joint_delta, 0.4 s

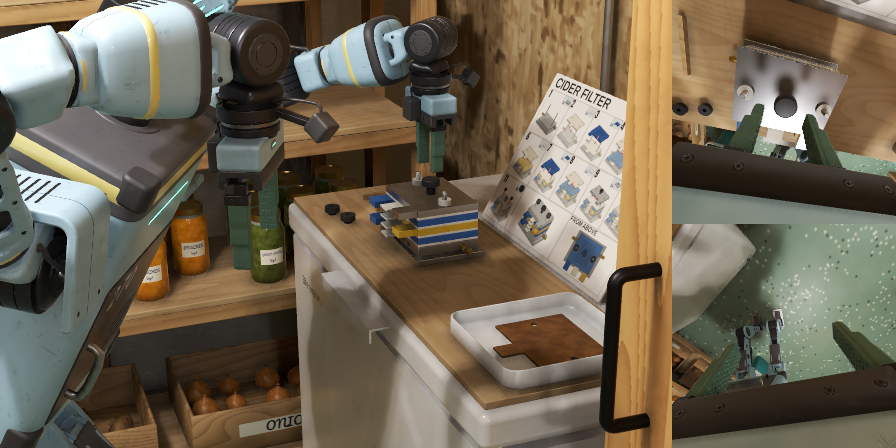R joints 18 136 42 118 -39 87 -131, 355 -247 302, 0 0 -100, 0 -100 0, 110. L joints 127 72 -80 94 94 -107 52, 478 473 166, -1 -1 -100, 49 -87 0, 47. Torso joints 378. Base. Camera 648 -1357 748, -17 92 -35, 98 17 -3

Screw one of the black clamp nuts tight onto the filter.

L495595518572509487532500 B500500500
